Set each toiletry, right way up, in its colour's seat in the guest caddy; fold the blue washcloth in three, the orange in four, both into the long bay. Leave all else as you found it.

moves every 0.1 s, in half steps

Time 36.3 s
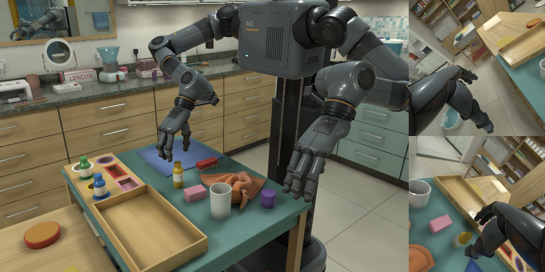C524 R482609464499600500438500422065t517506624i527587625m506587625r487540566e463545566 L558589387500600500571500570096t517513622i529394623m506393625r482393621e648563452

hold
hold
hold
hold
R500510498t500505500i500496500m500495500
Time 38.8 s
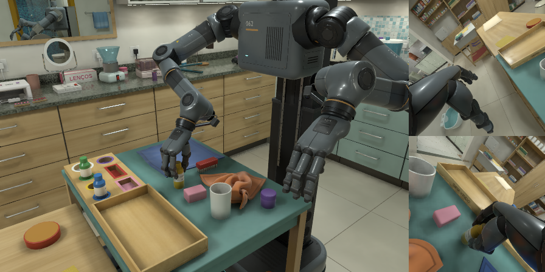C524 R483626463500600500438500422027t517523624i525566625m506566625r487540562e466553565 L557589387500600500571500570096t517513622i529394623m506393625r482393621e648563452

R500478500
R500456500t502516496r500500497
R500434500t502517496
R492420501m500492497r500501497e481458505
R458430497e480454509
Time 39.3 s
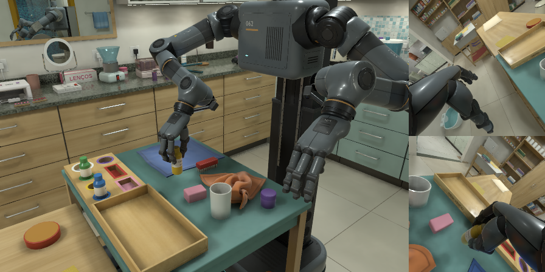C524 R481611463500600500438500422026t516523624i525565625m506566624r487541558e463547566 L557589387500600500571500570096t517513622i529394623m506393625r482393621e648563452

R422456493e484458514
R400480492r500501499e488468514
R390494492e490474509
R388498492
R388498492
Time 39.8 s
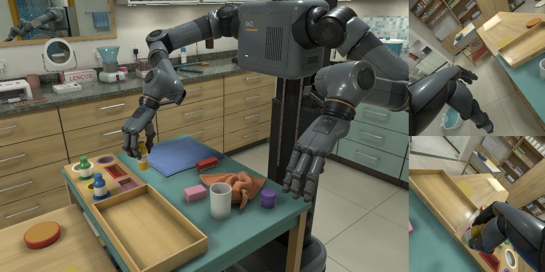C524 R453608461500600500438501422026t516523624i525565625m506566624r487542557e460539568 L557589387500600500571500570096t517513622i529394623m506393625r482393621e648563452

R390498492
R390498490
R390500490e500486476
R394504491e502488466
R408520493e506502463
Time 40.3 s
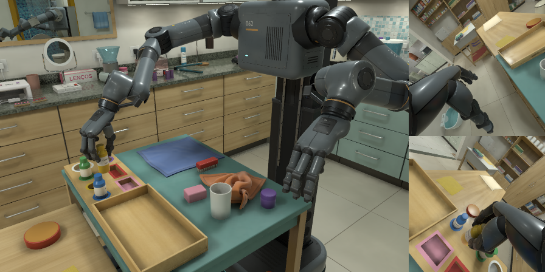C524 R423609458500600500438500422026t516523624i525565625m506566625r487542557e460536562 L557589387500600500571500570096t517513622i529394623m506393625r482393621e648563452

R432536495e510516461
R462544498
R488540500
R502526500
R502508500
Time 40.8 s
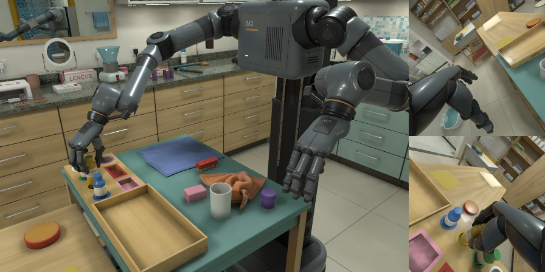C524 R416617457500600500438500422026t516523624i525565625m506566624r487542557e463540556 L557589387500600500571500570096t517513622i529394623m506393625r482393621e648563452

hold
hold
hold
R502508498498500500500
R502514498
R500512498
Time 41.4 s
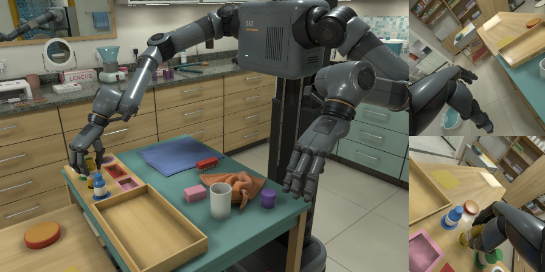C524 R416619457500600499438499422026t516523624i525565625m506566624r487542557e463541556 L557589387500600500571500570096t517513622i529394623m506393625r482393621e648563452

R500510498
R500514500
R500518502
R500518500
R500516500
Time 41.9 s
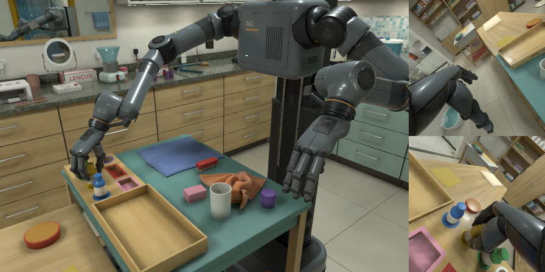C524 R416624457500600499438499422026t516523624i525565625m506566624r487542557e464544554 L557589387500600500571500570096t517513622i529394623m506393625r482393621e648563452

R500510500t503517496i499491497r500501499
R500506500
hold
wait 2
Rt501509498i500495499m500496499
Rt499500500i500499500m500499500
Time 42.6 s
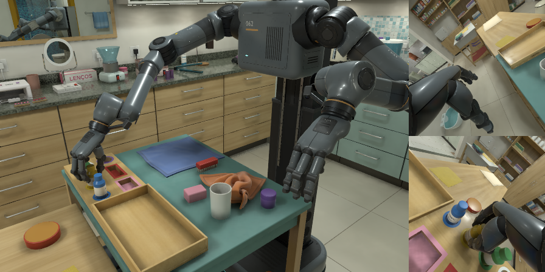C524 R416625457500600499438499422026t517523624i525566625m506566624r486543556e465544554 L557589387500600500571500570096t517513622i529394623m506393625r482393621e648563452

Rt500499500i500501500m500501500
Rt500499500i500502500m500502500
Rt500499500i500503500m500503500
Rt500498500i500503500m500503500
Rt500493500i501510500m500509500r500499504
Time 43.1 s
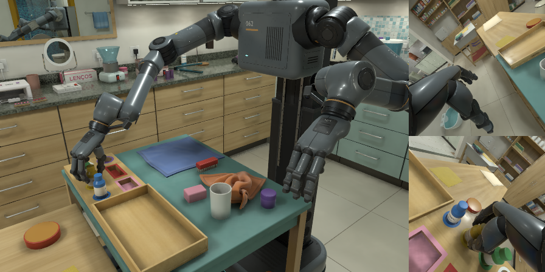C524 R416625457500600499438499422032t517520624i525569625m506569625r486543556e465544554 L557589387500600500571500570096t517513622i529394623m506393625r482393621e648563452

Rt500488500i501514500m500514500r500497506
Rt500484500i502517500m500517500r500497507
Rt500483500i502517500m500518500r500499506
Rt500483500i502517500m500517500r500500505
Rt500490500
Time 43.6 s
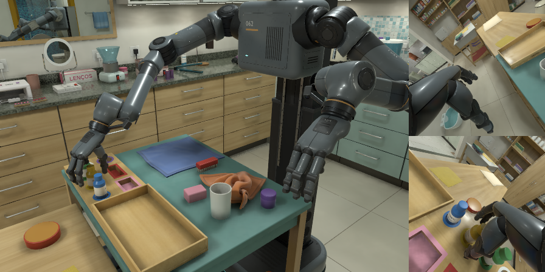C524 R416625457500600499438499422077t517499624i528593625m506593625r487540565e465545554 L557589387500600500571500570096t517513622i529394623m506393625r482393621e648563452

hold
hold
hold
R500498500
R500488500
R500470502
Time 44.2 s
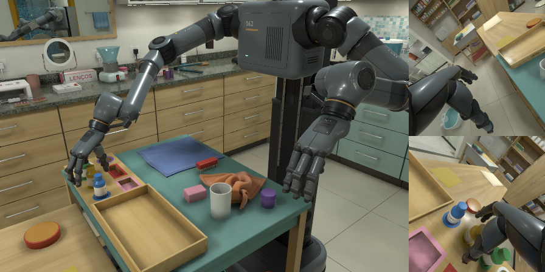C524 R416623457500600499438499422087t517495624i528599625m506598625r487540566e465544554 L557589387500600500571500570096t517513622i529394623m506393625r482393621e648563452

R500450502
R502430500500496500500e481458517
R515424496500494500500e482454521
R538434490500494500500e487464520
R566458480500494500500
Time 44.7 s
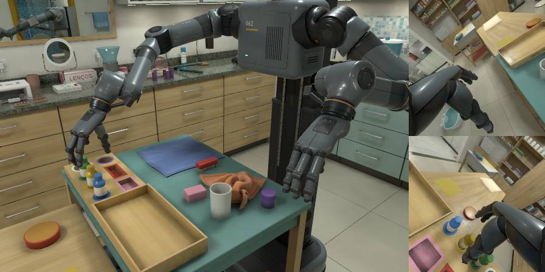C524 R422606455500600499441499420088t517495624i528599625m506598625r487540566e461535559 L557589387500600500571500570096t517513622i529394623m506393625r482393621e648563452

R583484473502492500500
R596504469502492498500
R598508470500494498500
R598506470500494500500e507512485
R596506469500494500500e508510477
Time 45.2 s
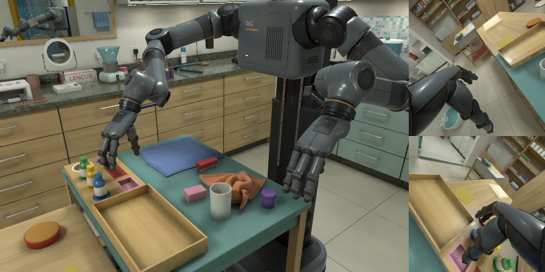C524 R448606447500600499446499416088t517495624i528599625m506598625r487540566e461537558 L557589387500600500571500570096t517513622i529394623m506393625r482393621e648563452

R598508470500492500500e510514475
R598508470500492500500e513516472
R598508470500494498500e515516468
R598506470500494498500e518516462
R598506470500492500500e521516459
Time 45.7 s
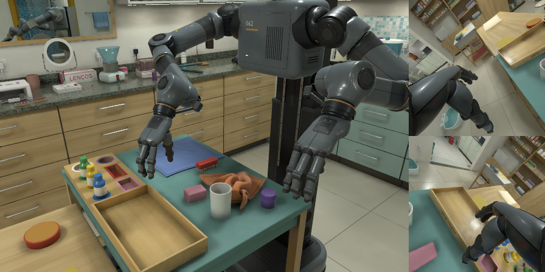C524 R475608439500600499451500413088t517495624i528599625m506598625r487540566e465541549 L557589387500600500571500570096t517513622i529394623m506393625r482393621e648563452

R598506470500492500500e524514455
R598506470500494500500e526512454
R598506470500494500500
R596506469500494500500
R596508469500494500500
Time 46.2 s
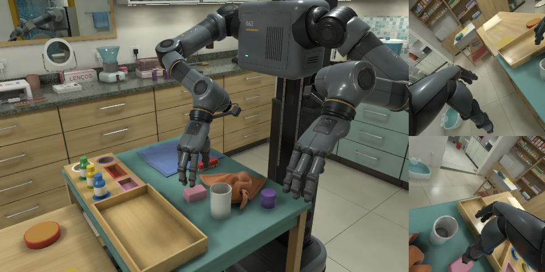C524 R501610431500600500457500410088t517495624i528599625m506598625r487540566e473545537 L557589387500600500571500570096t517513622i529394623m506393625r482393621e648563452

R587506474500494500500
R570504479500494500500
R545502487
R519500495
hold
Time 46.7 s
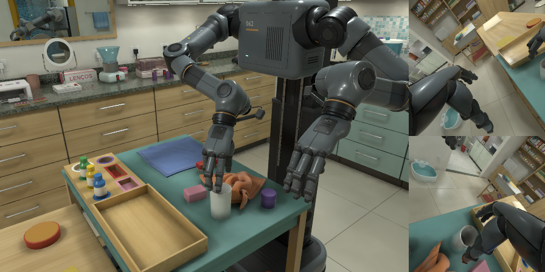C524 R515611427500600500460500409088t517495624i528599625m506598625r487540566e481548529 L558589387500600500571500570096t517513622i529394623m506393625r482393621e648563452

hold
hold
R500500500
hold
R498508500t500503500i500496500m500496500
R498520498502498500500e505500495
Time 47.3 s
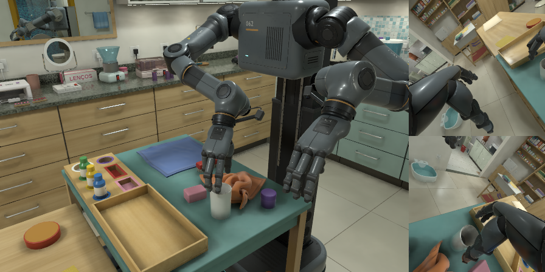C524 R514612427500600500460500409084t517496624i528596625m506597625r487540566e481548529 L557589387500600500571500570096t517513622i529394623m506393625r482393621e648563452

R499536496m500496500e509506493
R499550496t500502500i500497500m500495500e515518496
R500554500t500503500i500497500e516524501
R500544500i500497500m500495500e514520500
R500530502i500497500m500495500e508514499
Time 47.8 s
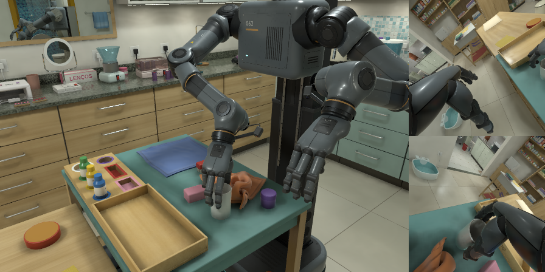C524 R514624426500600501460501408074t517500624i528592625m506590625r487540566e484552528 L557589387500600500571500570096t517513622i529394623m506393625r482393621e648563452

Rt500502500i500497500m500495500
R500502500i500497500m500495500
Ri500497500m500495500
Rt500502500i500497500m500495500
Ri500497500m500495500
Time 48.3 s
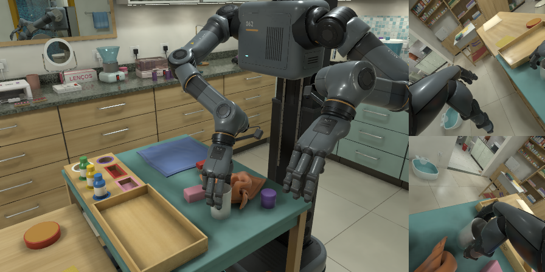C524 R514625426500600500460500408066t517503624i527587625m506582625r487540566e485553528 L557589387500600500571500570096t517513622i529394623m506393625r482393621e648563452

Ri500497500m500495500
Rt500501500i500496500m500495500
Rm500499500
Rt500501500i500496500m500501500
Rt500502500i500496500
Ri500496500
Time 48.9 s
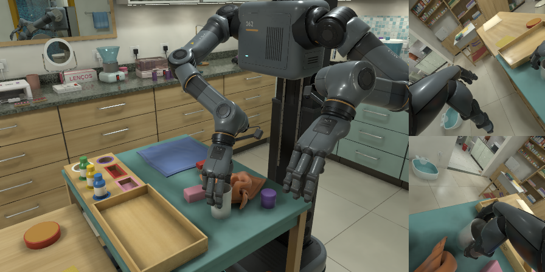C524 R514625426500600500460500408059t517505624i527582625m506580625r487540566e485553528 L557589387500600500571500570096t517513622i529394623m506393625r482393621e648563452

Rt500502499i500495499
Ri500495499
Rt499503500i500495500
Rt499505500i500501501
Rt500504500i500500501m500498499
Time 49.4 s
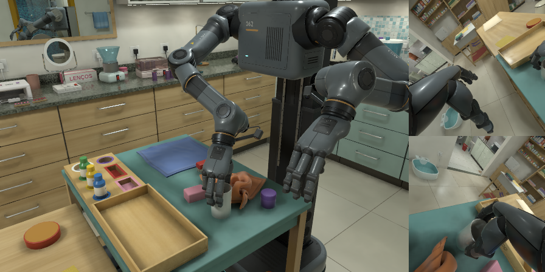C524 R514625426500600500460500408055t517507624i526577625m506580625r487540566e485553528 L557589387500600500571500570096t517513622i529394623m506393625r482393621e648563452

Rt501509500i500496500m500495499r500500498
Rt501514499i499492498m500493498r500500497
Rt501516499i499491498m500492498
Rt501517498i499490498m500492498r500500497
Rm500492499r500500497
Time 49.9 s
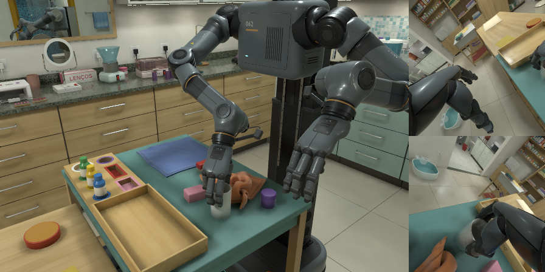C524 R514625426500600501460500408051t517510624i526576625m506578624r487540563e485553528 L557589387500600500571500570096t517513622i529394623m506393625r482393621e648563452

hold
R500482500r500500497
R500460502
R502436502
R502418500500502500500t502517499r500501498e480464499
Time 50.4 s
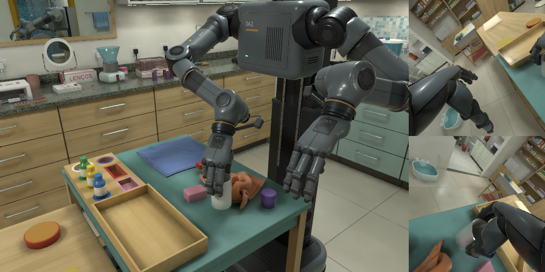C524 R514615427500600500460500408051t517510623i526576625m506577625r487540559e482550529 L557589387500600500571500570096t517513622i529394623m506393625r482393621e648563452

R498410502e478458498
R493408505e477460502
R471426517500502500500r500501498e466464519
R440446533
R415472547
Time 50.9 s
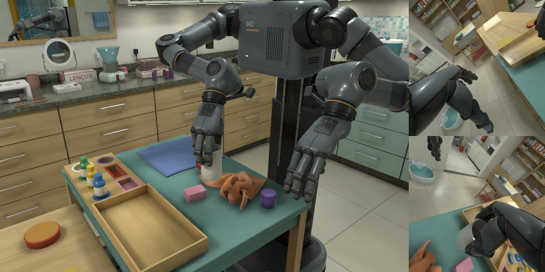C524 R505595431500600500459500409051t517509624i526576625m506577625r487542557e474540533 L558589387500600500571500570096t517513622i529394623m506393625r482393621e648563452

R404490553500502500500
R402500555e460490570
R404500553e464482571
R404500551502502500500e471484568
R402500551e474482569
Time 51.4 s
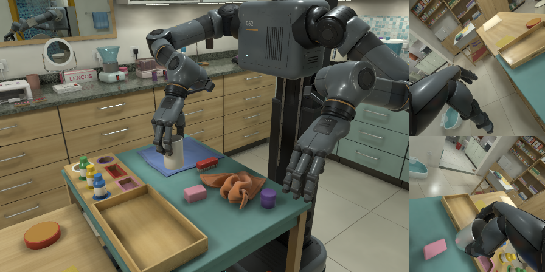C524 R479595445500600500457500410051t517509624i526576625m506577625r487542556e463537553 L557589387500600500571500570096t517513622i529394623m506393625r482393621e648563452

R404500553e479482567
R402500555500502500500e483482566
R404500553e488482561
R404500553500502500500e491480553
R404500553e494480550
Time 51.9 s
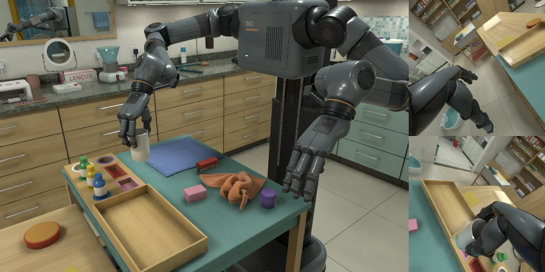C524 R452596460500600500456500410051t517509624i526576625m506577625r487542556e459532570 L557589387500600500571500570096t517513622i529394623m506393625r482393621e648563452

R404498551500502500500e496480546
R404498551e498482538
R402500553500502500500e499482532
R402500553500502500500e499482528
R404498553500502500500e500484522
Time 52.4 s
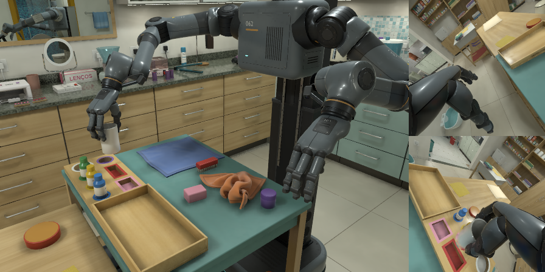C524 R426596474500600500455500411051t517509624i526576625m506577625r487542556e458527580 L557589387500600500571500570096t517513622i529394623m506393625r482393621e648563452

R404498553500502500500e501486518
R404498551500502500500e499488506
R406500551500502500500
R409502550500502500500
R428526541
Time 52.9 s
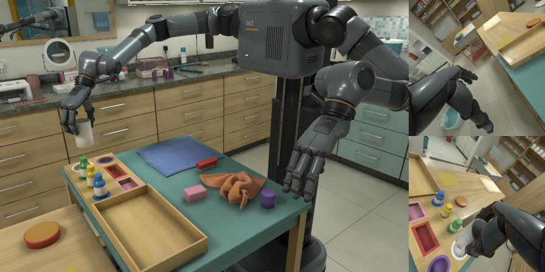C524 R400597487500600500453500412051t517509624i526576625m506577625r487542556e458525582 L557589387500600500571500570096t517513622i529394623m506393625r482393621e648563452

R453550525500502502500
R478566511
R493570503500502500500
R500560498
R502546500
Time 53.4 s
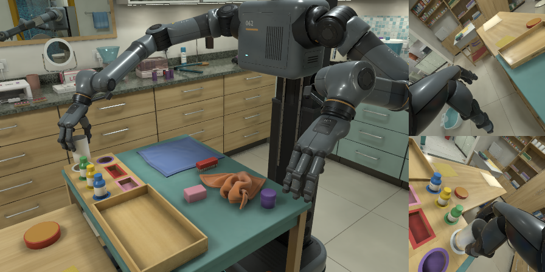C524 R396614489500600499452500412051t517509624i526576625m506577625r487542556e459534577 L557589387500600500571500570096t517513622i529394623m506393625r482393621e648563452

R500524500e501506492
R500510502
hold
R502498500
hold
